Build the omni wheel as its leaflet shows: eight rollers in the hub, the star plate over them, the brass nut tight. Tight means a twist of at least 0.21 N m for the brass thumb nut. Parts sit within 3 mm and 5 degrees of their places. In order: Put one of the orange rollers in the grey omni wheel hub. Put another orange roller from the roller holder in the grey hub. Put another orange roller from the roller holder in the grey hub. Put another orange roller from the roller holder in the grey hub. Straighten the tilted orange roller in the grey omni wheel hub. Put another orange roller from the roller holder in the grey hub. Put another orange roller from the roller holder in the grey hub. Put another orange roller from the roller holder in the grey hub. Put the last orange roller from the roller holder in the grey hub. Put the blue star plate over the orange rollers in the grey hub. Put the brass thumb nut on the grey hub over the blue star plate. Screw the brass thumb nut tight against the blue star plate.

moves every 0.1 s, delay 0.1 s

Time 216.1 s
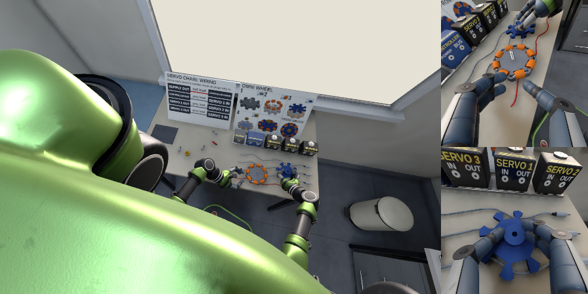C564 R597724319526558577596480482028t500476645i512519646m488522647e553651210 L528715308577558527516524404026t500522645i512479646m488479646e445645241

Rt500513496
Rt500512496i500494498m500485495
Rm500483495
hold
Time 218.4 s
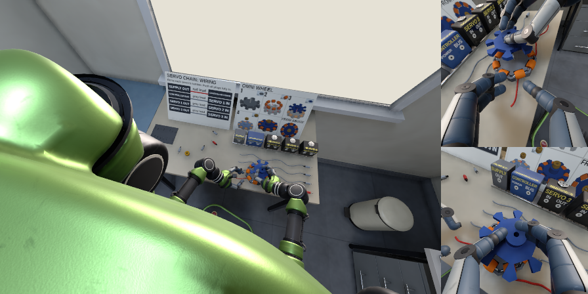C564 R555709317484558580593481533019t500480644i512509643m488524647e550650200 L528715308577558527516524404026t500522645i512479646m488479646e445645241

R494500499
R498499500500499500500
hold
hold
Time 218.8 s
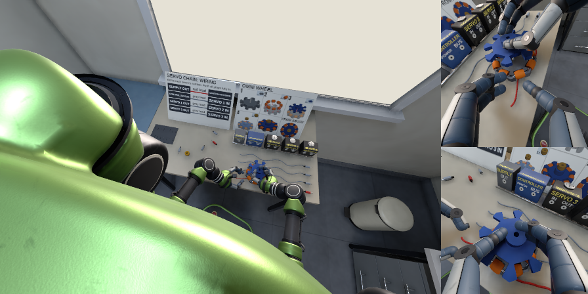C564 R553709316483558580592481534019t500480644i512509643m488524647e550650200 L528715308577558527516524404026t500522645i512479646m488479646e445645241

hold
hold
R498502499500503497500
R497505498500506495500
R497506498500506495500
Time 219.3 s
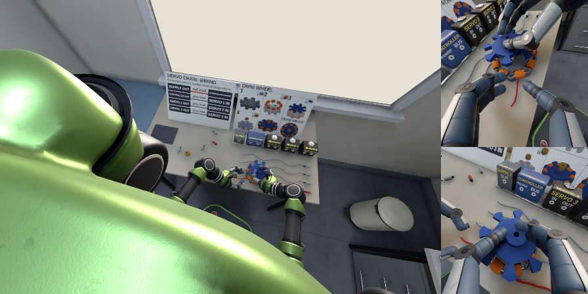C564 R553709317483558580592480534019t500480644i512509643m488524647e550650200 L528715308577558527516524404026t500522645i512479646m488479646e445645241

R498505498t500510498m500481494
R499505499500502499500
R499506499
R499508499
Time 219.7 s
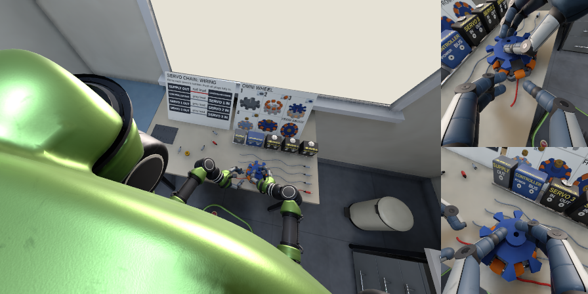C564 R552711316490559580593476529020t500480645i512509643m488523647e550650197 L528715309577558527516524404026t500522645i512479646m488479646e445645241

R500511499
R500512500
R500513500500499500500
R500512499500498500500
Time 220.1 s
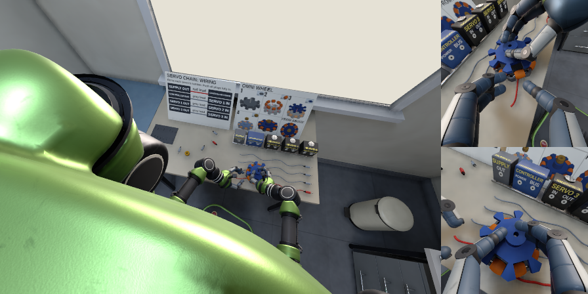C564 R552715316490559580593476528020t500480645i512509643m488523647e551650198 L528715308577558527516524404026t500522645i512479646m488479646e445645241

R500510499500497500500
R500507499
R500505500
R500503499500503500500
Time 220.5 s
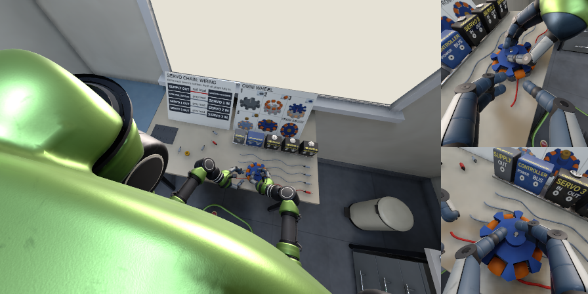C564 R552718316488559580592476531020t500480645i512509643m488523647e551650200 L528715308577558527516524404026t500522645i512479646m488479646e445645241

R499502499500506500500
R499502499
hold
R501502500500499500500
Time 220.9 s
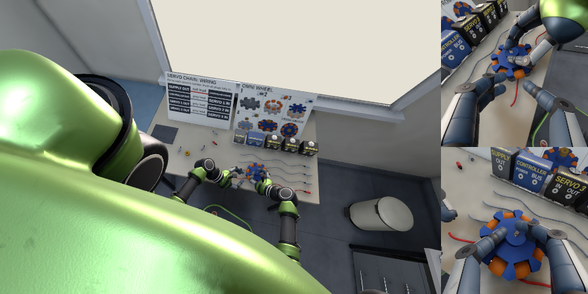C564 R552719316492559581593477527019t500480645i512509643m488524647e551650199 L528715309577558527516524404026t500522645i512479646m488479646e445645241

R501502500500497500500
R500503500
R500502500500499499500
hold
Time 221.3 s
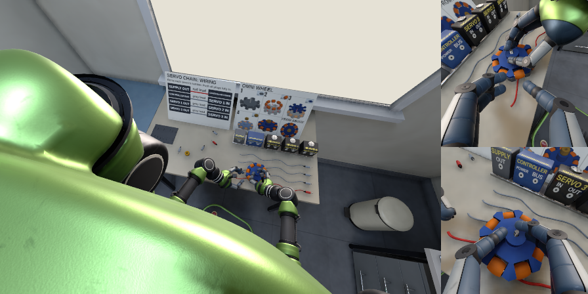C564 R552720316490559580593477529019t500480645i512509643m488524647e551650200 L528715308577558527516524404026t500522645i512479646m488479646e445645241

R500501499
Ri500499500m500480493
hold
hold
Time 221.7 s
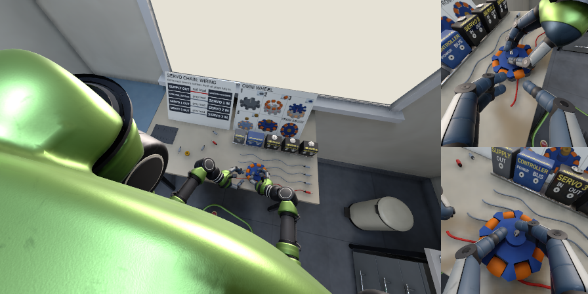C564 R552720316490559580593476529019t500480645i512509643m488523647e551650200 L528715309577558527516524404026t500522645i512479646m488479646e445645241

hold
R500500500
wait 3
Rt500506498m500488496 L496495506497495501500t500506500i500494500m500494500
Rt500501500m500498500 L492491516493488503500
R500500499t500499500i500501500m500501500 L484489533487479505500
Rt500498500i500503500m500502500 L478491549483472506500
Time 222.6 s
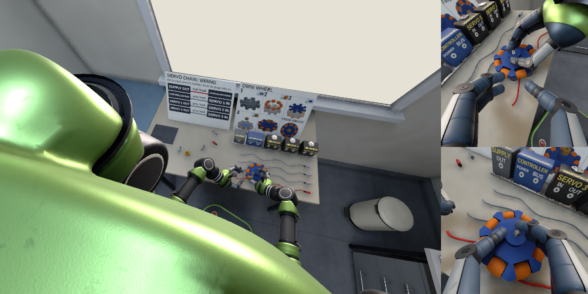C564 R552720316490559580593476529020t500479645i512509643m488524647e551650200 L527714310575559529520521404034t500526645i512475646m488475646e445645240

R500497499t500496500i500505501m500503500 L469494563479465507500
R500494499t500494500i500511501m500506499 L462497568476460508500
R501489493t500492500i500515502m500506499 L453497566474457509500
R502486485t500495500i500514502m500502499 L446498558473456510500
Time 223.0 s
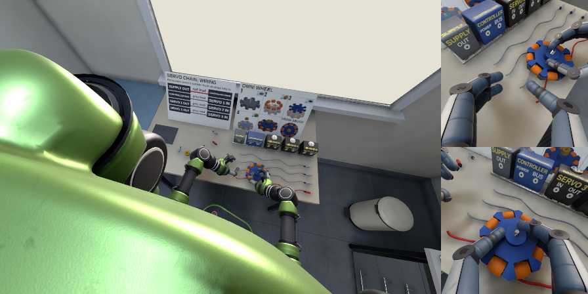C564 R552719316491559580593476529028t500475645i512514644m488527647e551650199 L518712328559571538551504414038t500528645i512473646m488473646e452647243

R506487470501499501500t500497500i500510502 L437497547472455510500
R508491456501498501500 L430497537472455510500
R510494448501498501500 L423497526473455510500
R510497448501498501500 L418499517473456510500
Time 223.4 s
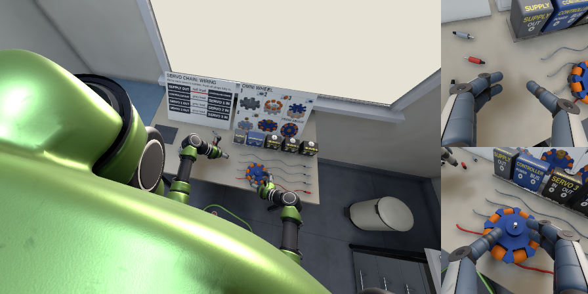C564 R554716308489559580593477529041t500470645i512527646m488530646e547649193 L499712345532588535585489449038t500528645i512473646m488473646e458649250

R508498457501498500500i500501500 L416502509474457510500
R506499468 L416505503475460510500
R503500481 L422511499479465509500
R502500491 L431517497482472507500
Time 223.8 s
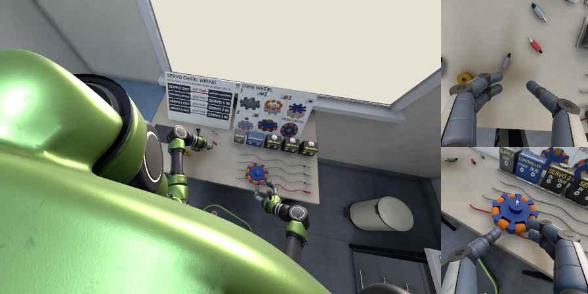C564 R557715294487558581592477531042t500470645i512528646m488530646e539646186 L473712349510598517599490497038t500528645i512473646m488473646e462650256

R501500497500500500500 L447519497487480505500
L463517498491486504500
L479511499
hold
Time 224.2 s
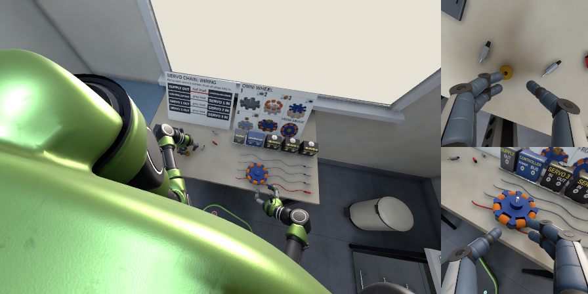C564 R557715292487558581592477532042t500470645i512529646m488530646e538646185 L454718348502600502597497524038t500528645i512473646m488473646e463651262

hold
hold
hold
L499510500
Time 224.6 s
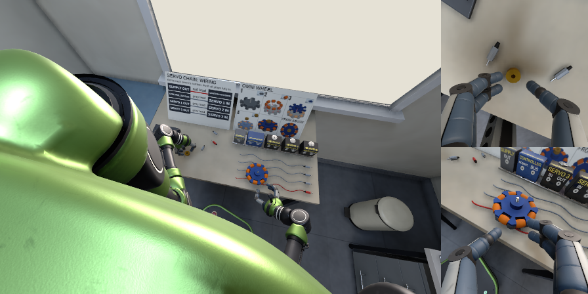C564 R557715292487558581592477532042t500470645i512529646m488530646e538646185 L451719348501600500596499527038t500528645i512473646m488473646e462651263

L499520501500500501500
L499523501
L500518501
L500510500
